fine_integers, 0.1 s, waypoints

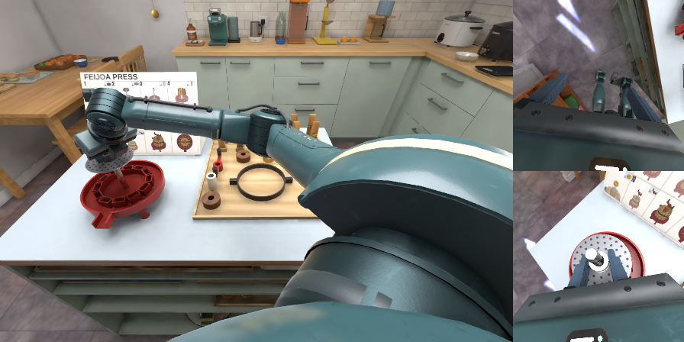R 671 -161 179, 66 8 -75, 11 -99 0, 34. L 413 225 341, 0 0 -100, 0 -100 0, 110. Base. Head -50 41. Camera 84 -64 514, 49 -58 -66, -76 -65 0
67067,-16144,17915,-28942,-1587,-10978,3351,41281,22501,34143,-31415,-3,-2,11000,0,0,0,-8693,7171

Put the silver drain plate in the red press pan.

66990,-16209,14814,-28891,-1603,-11030,2459,41280,22538,34149,-31415,-5,-4,11000,70,36,-8,-8674,7168
